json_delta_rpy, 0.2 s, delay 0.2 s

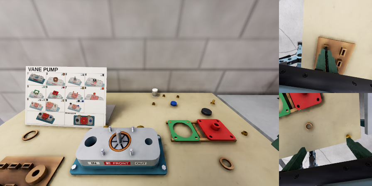R 370 -390 184, 0 -1 -100, -5 -100 1, 110. L 346 476 52, 0 0 -100, 100 -4 0, 4. Base. Camera 236 0 408, 86 0 -51, 0 -100 0

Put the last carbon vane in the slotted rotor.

{"left": {"position": {"x": 0.0, "y": 0.0, "z": 7.0}, "grip": 0.00}}
